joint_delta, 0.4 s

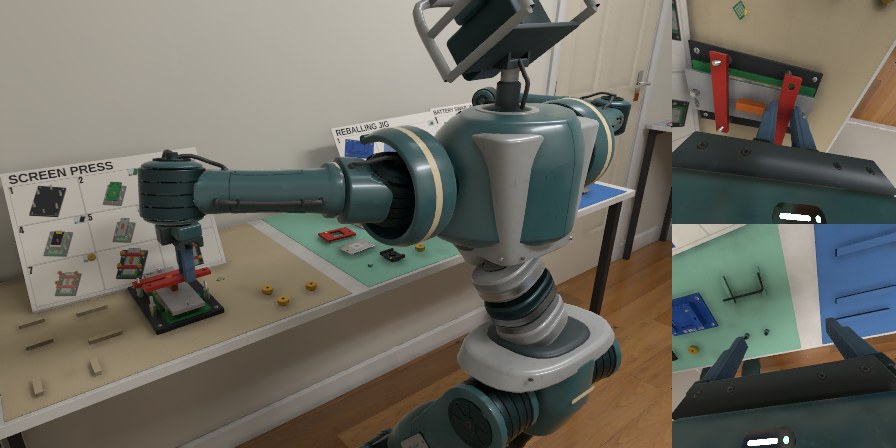R joints 96 77 -92 102 -87 94 -155, 417 -418 140, -1 1 -100, 0 -100 -1, 110. L joints 111 73 -121 96 -85 79 111, 434 435 83, 0 1 -100, -100 0 0, 19. Torso joints 345. Base. Camera -516 714 564, 77 -52 -37, -57 -82 -2

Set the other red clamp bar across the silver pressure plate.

L489498498497497488499481 B500500500
